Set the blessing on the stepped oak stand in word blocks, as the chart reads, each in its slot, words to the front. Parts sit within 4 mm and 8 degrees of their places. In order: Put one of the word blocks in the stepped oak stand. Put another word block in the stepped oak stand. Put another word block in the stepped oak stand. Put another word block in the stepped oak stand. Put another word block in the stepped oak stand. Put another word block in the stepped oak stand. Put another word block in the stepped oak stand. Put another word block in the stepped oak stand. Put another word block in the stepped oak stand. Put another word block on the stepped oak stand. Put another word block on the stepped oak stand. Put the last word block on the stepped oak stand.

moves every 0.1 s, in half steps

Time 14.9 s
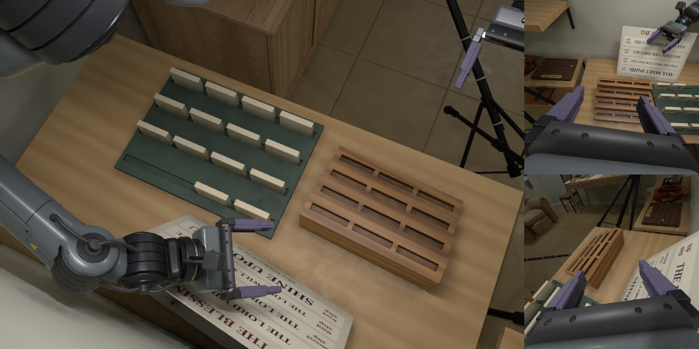C570 R492690284585551510510504401094e382617318 L579663341464553423414512549094e575604461

hold
B499504496
B495513487
B491525475
B488537463
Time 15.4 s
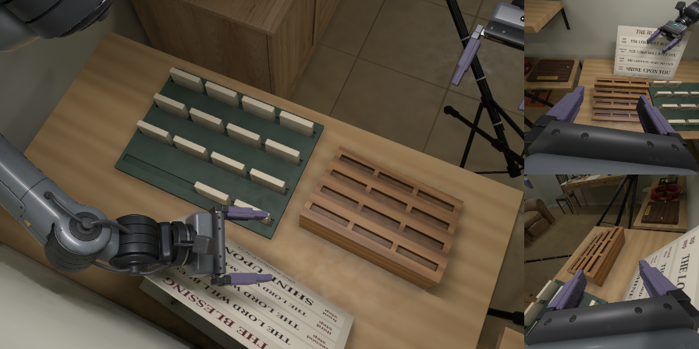C570 R488689290586551506504504400094e380617327 L577663343459553425417512554094e579604462

B485546454
B483553447
B482557443
B482558442
B483556444
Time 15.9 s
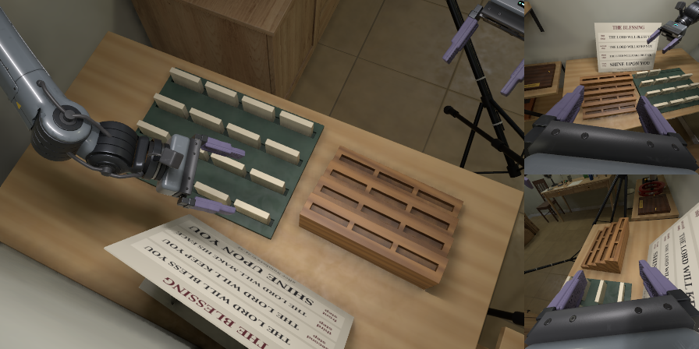C570 R475690320585551488483504402094e377617377 L574663352444553436430512570094e600604469

B485551449
B487543457
B489533466
B492522477
B496510490
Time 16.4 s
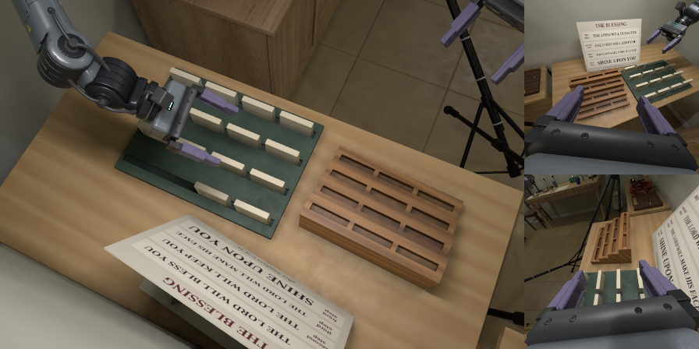C570 R471690340583551476470504405094e382617413 L573663358436553444440512579094e616604470

hold
hold
hold
hold
hold
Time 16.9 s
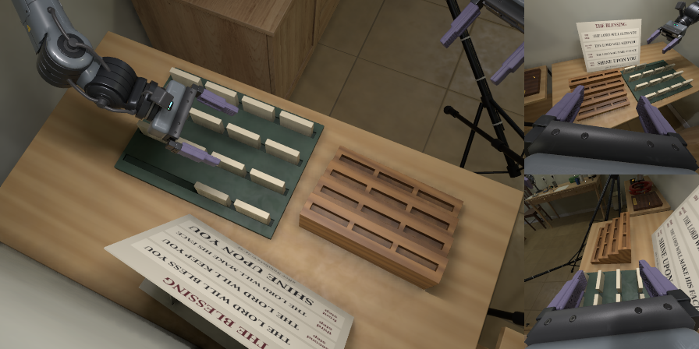C570 R471690339583551476470504405094e382617414 L573663358436553444440512579094e616604470

R522504501500500498460 L502496502502500500500
R548506503500500494460 L502492506
R575510507499502492460 L507486510504498502500
R591512514501502492500 L507484514506498502500
R598512524501502490500e555548514 L509482513506500500500
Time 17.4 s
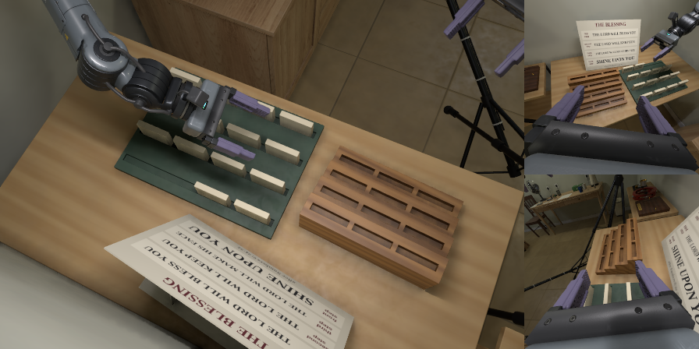C570 R489692342586546476470506405074e389626414 L574660360437554445439509579094e617602472

R594512532501502492460e549538517 L509482513506500502500
R591512544504504494465e522522497 L507484516508498501500
R582514555506504496500e498510476 L505482514508498501500
R567520568506504500500e486502467 L505482514506498502500
R549526579506504504500e481498459 L507484514506498500500
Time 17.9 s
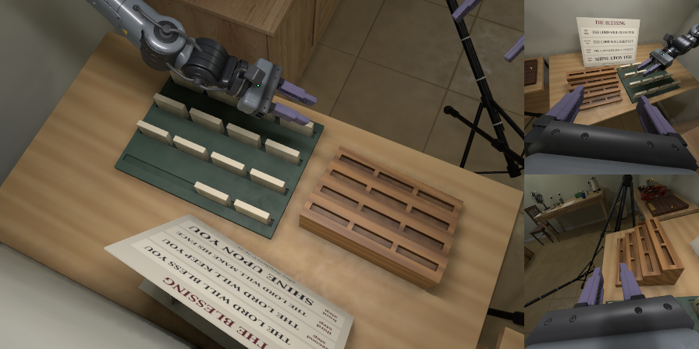C570 R511697357586543475467511406031e394632411 L576655364437557447438503578094e618599475

R518536587505504510500e473490456 L505486516508498499500
R486548587503504516500e469486454 L505484514506498502500
R451558575501506518500e469482458 L505484516506500502500
R428564559499506520500e472480468 L505484516508500499500
R410564540497506520500e475478482 L507484514508498499500
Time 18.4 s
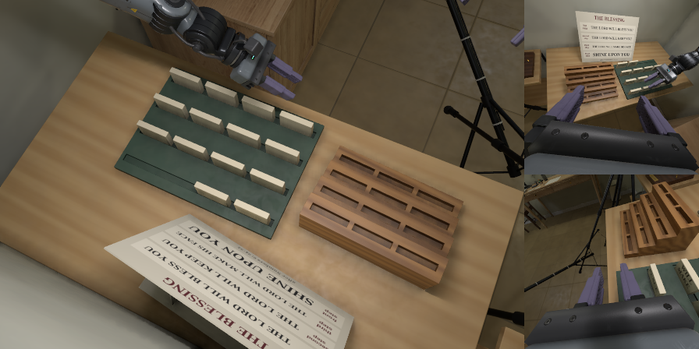C570 R501712377577557471461507408031e387628400 L577651369438561451437497577094e619595477

R405562524495506520500e477480481 L507486516506498500500
R421554513497506516500e486490471 L503488514504498500500
R444544504497504510500e496500466 L503490508504498500500
R472536500498502506500e506510474
R492530499e511514485
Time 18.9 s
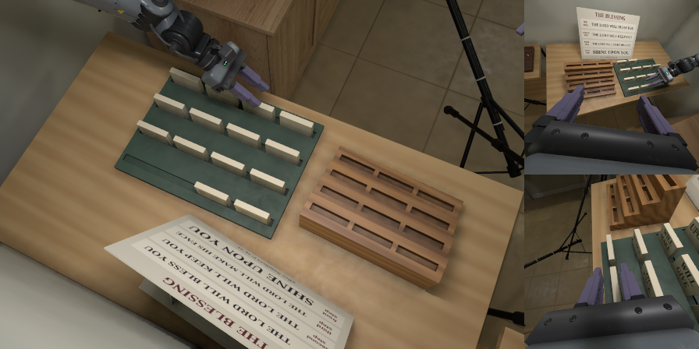C570 R485724379569564467457500410031e384626392 L578648371439563452435495576094e620593479

R502520500e511512489 L500500502
R500512500e507508489
R500506500e504504494
hold
hold
hold
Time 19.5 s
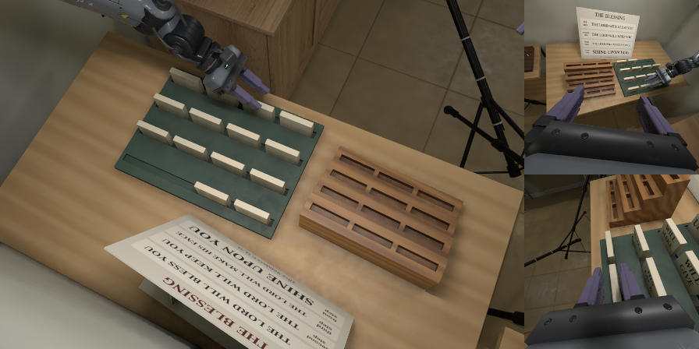C570 R485727379569564467457500410031e386628390 L578648371439563452435495576094e620593479

hold
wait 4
R500514500
R500526498500500500492
R502526500
R500522500
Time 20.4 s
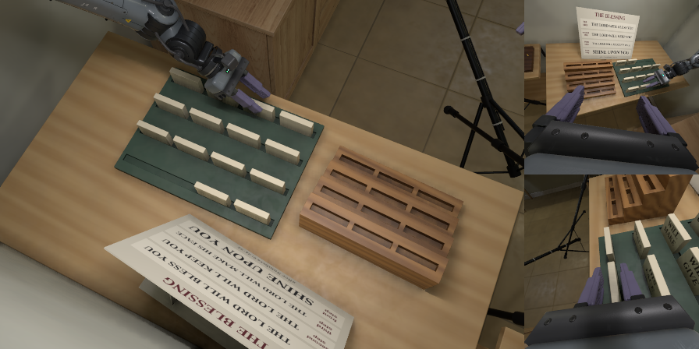C570 R485731379569564467457500410031e388630391 L578648371439563452435495576094e620593479

R498514500
hold
R500500500
R500500500500500500476
hold
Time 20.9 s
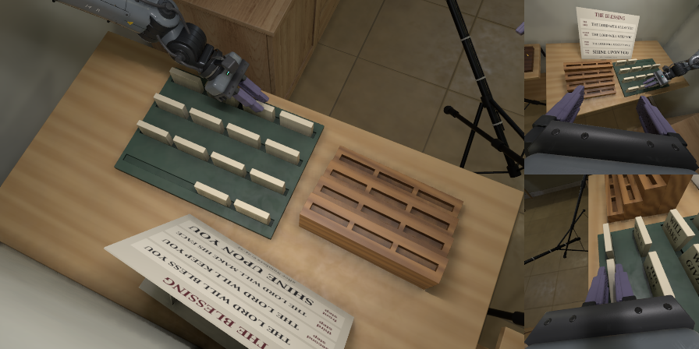C570 R485733379569564467457500410013e389631391 L578648371439563452435495576094e620593479

R500500500
hold
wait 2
R500478500
R500452500
R504428496
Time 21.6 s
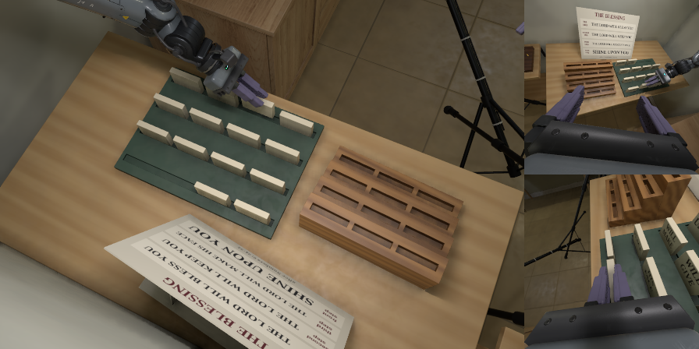C570 R485726379569564467457500410012e386628390 L578648371439563452435495576094e620593479

R513416491
R539424477
R564444464
R581468453498502500500
R585488448500502500500
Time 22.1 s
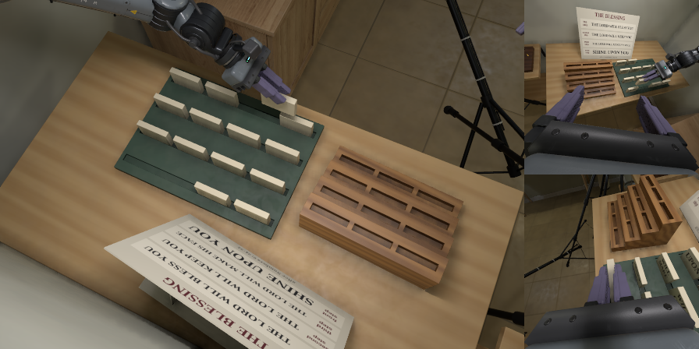C570 R500710370569564466456500410012e385628386 L578648371439563452435495576094e620593479

R589500448
R587506446500502500500
R587506448
R587506448500502500500e568544463
R587506446e573538445
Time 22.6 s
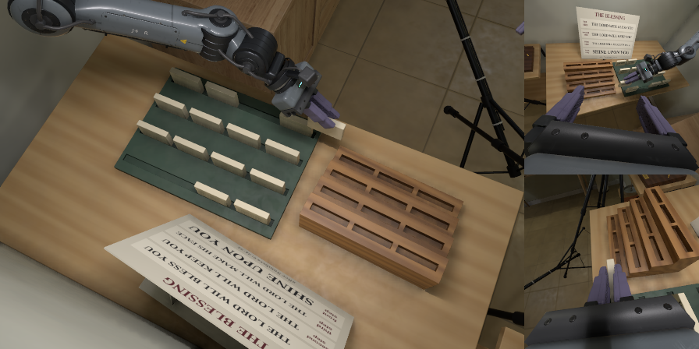C570 R525712355568564465455500411012e403641380 L578648371439563452435495576094e620593479

R587506446e575532447
R587508450500502500500e577526449
R587506450e581522451
R587506446
R585506448
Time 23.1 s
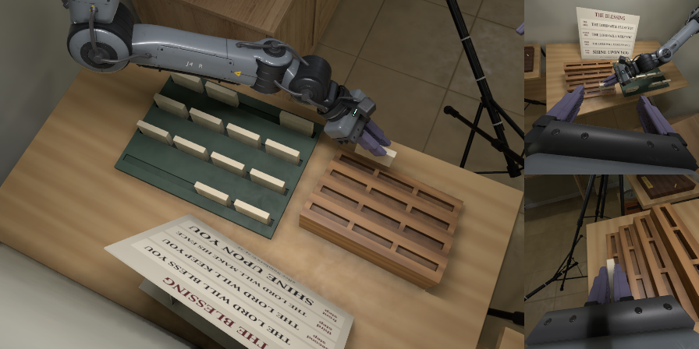C570 R549714341568564464454500411012e425648367 L578648371439563452435495576094e620593479

R585506450502502500500e584510472
R587506448e590502464
R587508448
R585512448
R579520453
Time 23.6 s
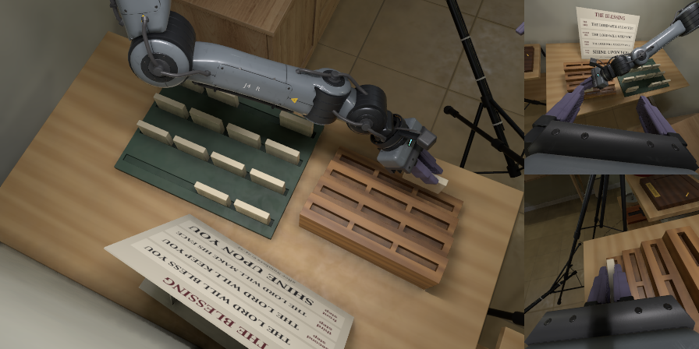C570 R573717326568564464453500412012e450649359 L578648371439563452435495576094e620593479

R567526459
R540532475
R513534491
R500522500
hold
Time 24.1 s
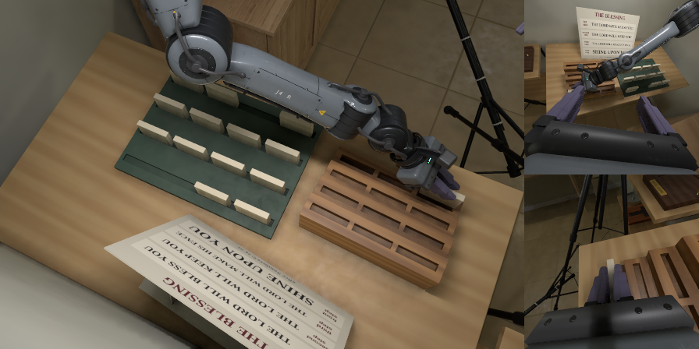C570 R581724322568564464453500412012e466647359 L578648371439563452435495576094e620593479

R500500500
hold
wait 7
R498510498
R498520498
R500518498
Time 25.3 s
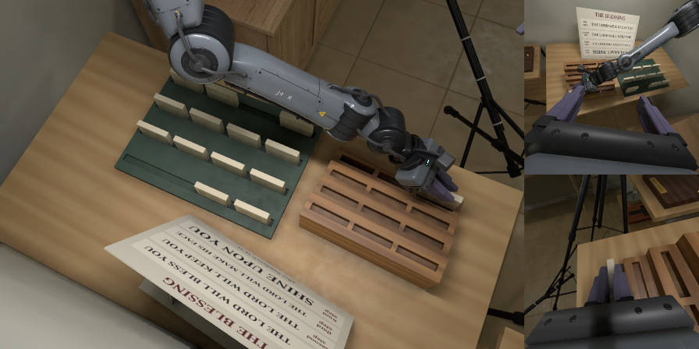C570 R581727321568564464453500412012e467646359 L578648371439563452435495576094e620593479

R500512500
R500512500
R500512500
R500514500
R500514500
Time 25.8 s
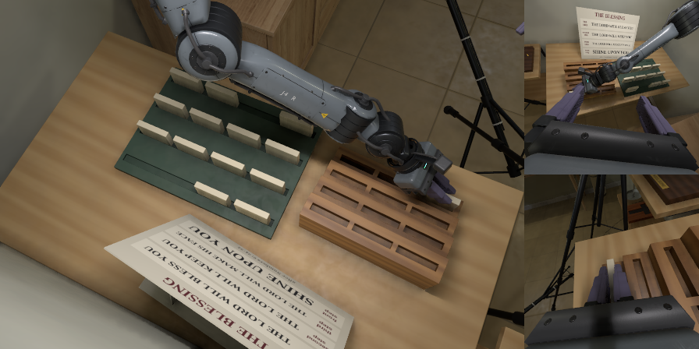C570 R581730321568564464453500412012e470646360 L578648371439563452435495576094e620593479

hold
hold
hold
R500502500500500500519
hold
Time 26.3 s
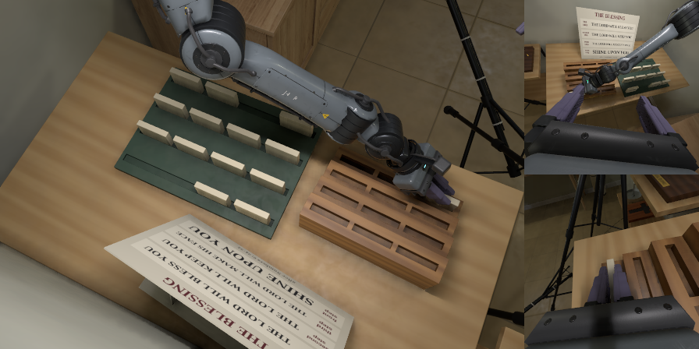C570 R581731321568564464453500412012e471646360 L578648371439563452435495576094e620593479

R500500500
hold
hold
hold
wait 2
R498478500
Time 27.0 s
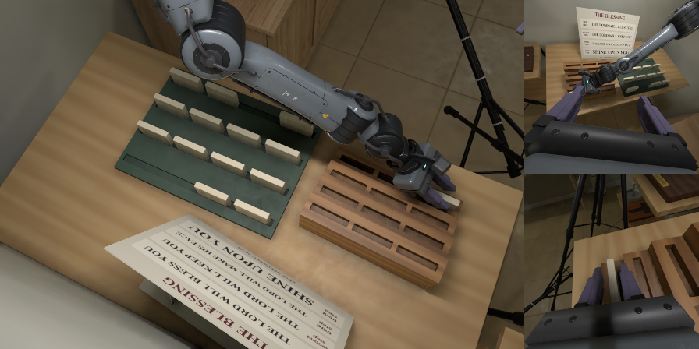C570 R581731321568564464453500412031e471646360 L578648371439563452435495576094e620593479

R492454499
R464442496e423514489
R438440496
R414456496 L498502500
R401474492498498500500
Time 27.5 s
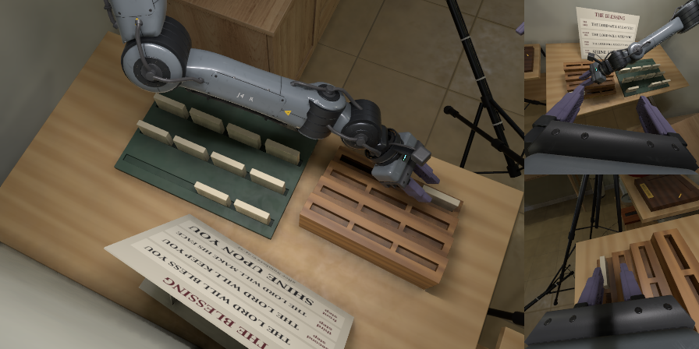C570 R565717320568564464453500412031e448648357 L578648371439563452435495576094e620593479

R395490493
R395496495500498500500
R395498495
R395498493500498498500e406472496
R395498493e410466498
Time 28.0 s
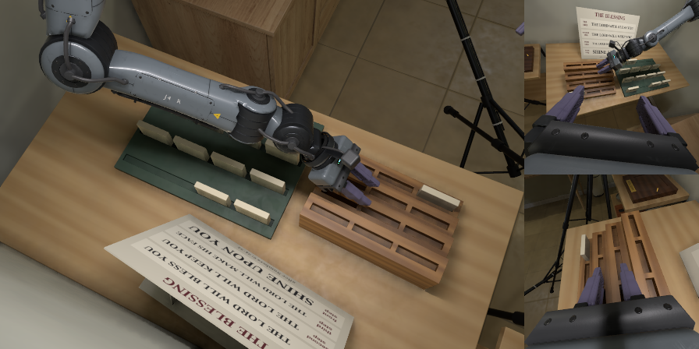C570 R536715319568564465455500411031e420642354 L578649371439563452435495576094e620593479

R395498495500498500500e415458494
R395498493500498500500e419452489
R395500493500498500500e425448489
R397500495500498500500e431444490
R397500495500498500500e435442492
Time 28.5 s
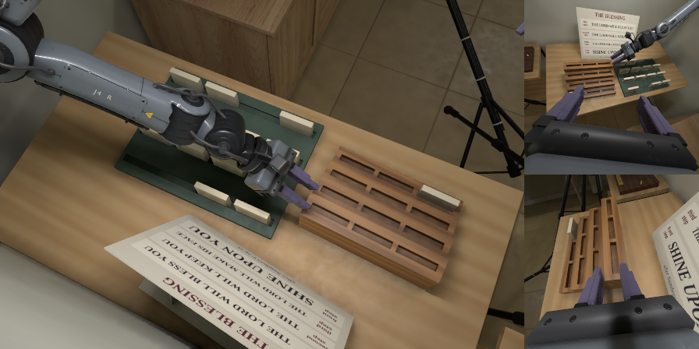C570 R506715318569564466456500410031e398629351 L578648371439563452435495576094e620593479

R397504493500498500500
R397514493
R411532494
R432548496
R462550499
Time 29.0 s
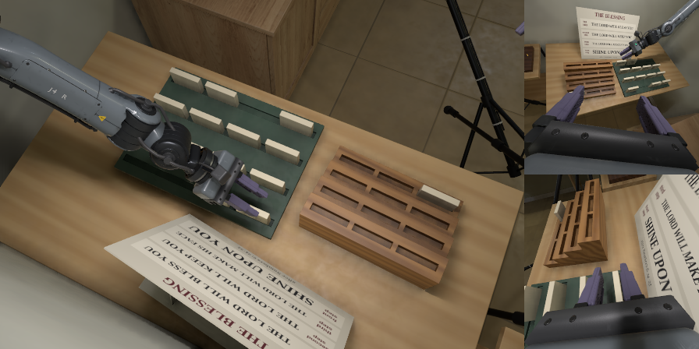C570 R483723316569564467457500410031e388619351 L578649371439563452435495576094e620593479

R486542501
R498524500
R500508500
hold
hold
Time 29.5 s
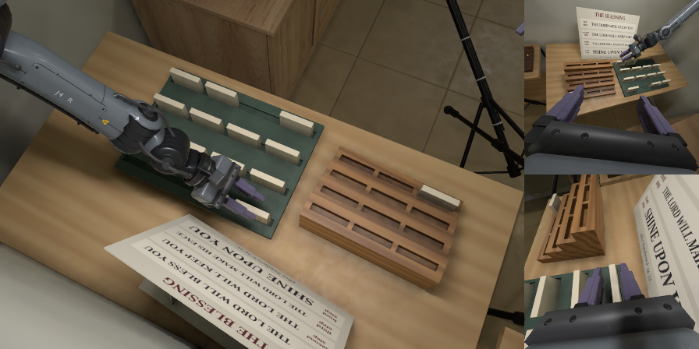C570 R482727316569564467457500410031e390622353 L578649371439563452435495576094e620593479

R500512500
R500524498500500500492
R500526500
R500520500
R500512500
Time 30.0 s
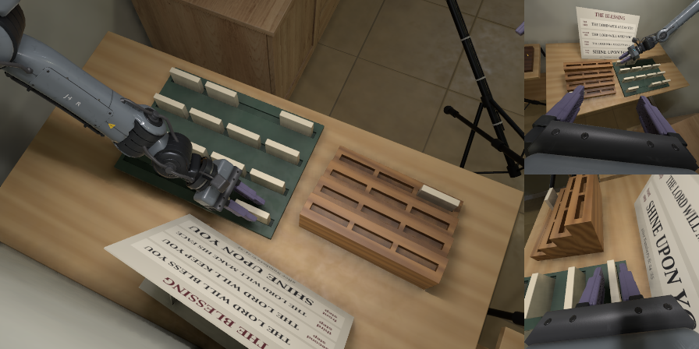C570 R482733316569564467457500410023e393626354 L578649371439563452435495576094e620593479

hold
hold
R500498502500500500476
hold
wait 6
R500500498
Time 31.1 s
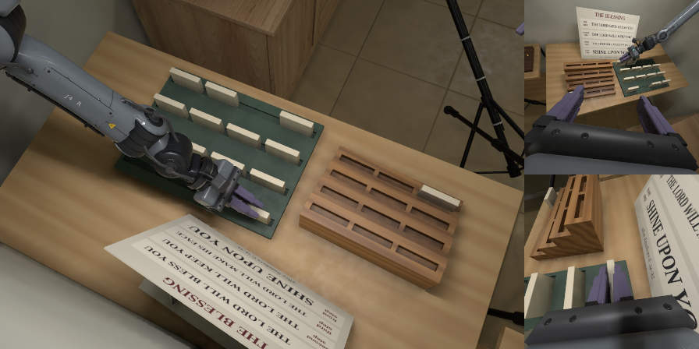C570 R482733316569564467457500410012e393626354 L578649371439563452435495576094e620593479

hold
R500500498
hold
hold
R500476500
R500450500
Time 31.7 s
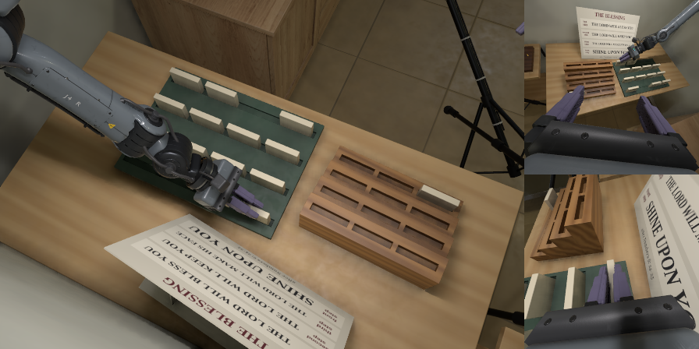C570 R482731316569564467457500410012e392624354 L578649371439563452435495576094e620593479

R498424498
R502408500
R514402503
R535408508
R565438514500502500500
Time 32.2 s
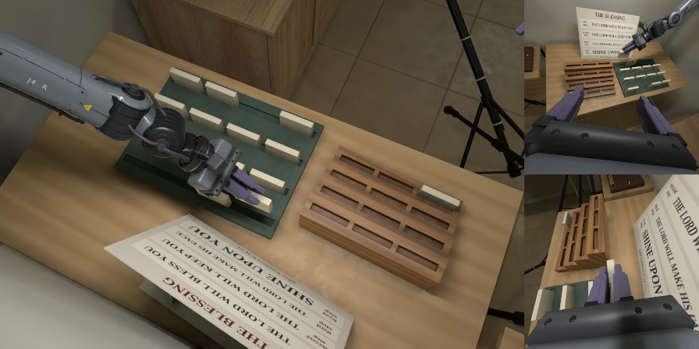C570 R485706316569564467457500410012e384608345 L578649371438562452435495576094e620593479

R589470518
R604492521500502498500
R602506521
R602514521500502500500
R603514519
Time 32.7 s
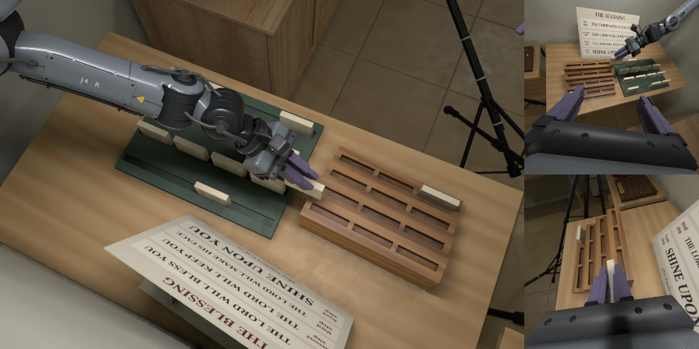C570 R512704322568564465455500411012e396626350 L578649371439563452435495576094e620593479

R604514523500502500500e576574531
R602514521
R600516524500502500500
R599516520500504500500
R600524522
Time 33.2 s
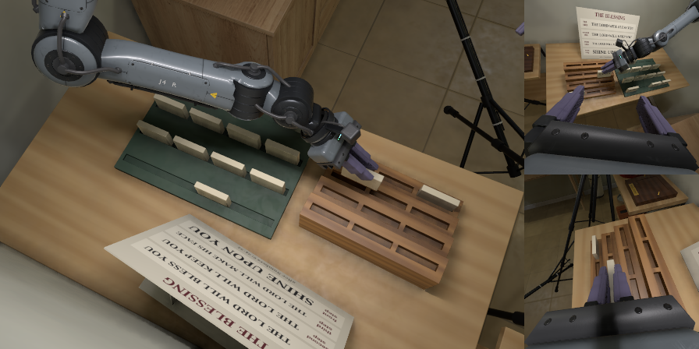C570 R541709328567564464453500412012e419644357 L578649371439563452435495576094e620593479

R596532520
R579548517
R559560514
R533556508e553512521
R510542501
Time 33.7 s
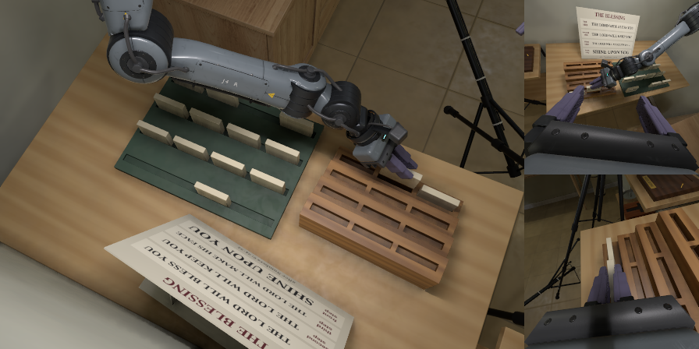C570 R561722332567564463452500412012e442650363 L579649371439563452435495576094e620593479

R498524500
hold
hold
hold
R498506500
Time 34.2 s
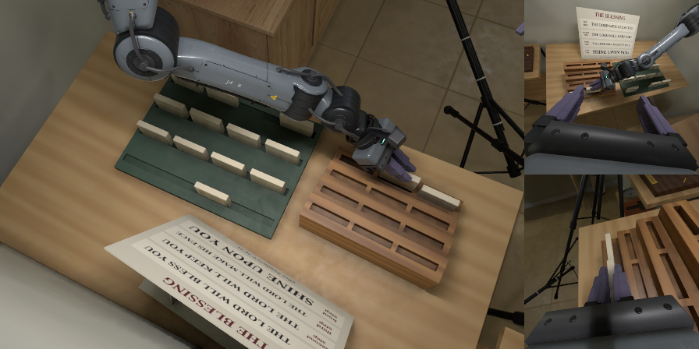C570 R561725332567564463453500412012e443650363 L578649371439563452435495576094e620593479

R498512500
R500512500
R502510500
R500512500
R500514500
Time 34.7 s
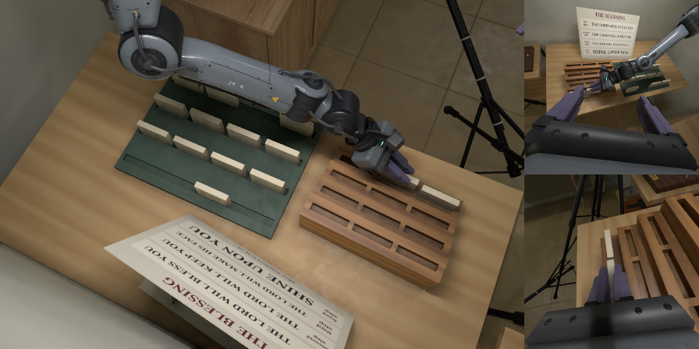C570 R561729332567564464452500412012e445651364 L578649371439563452435495576094e620593479

R498516500
R500514500
hold
hold
hold
R500500498500500500519
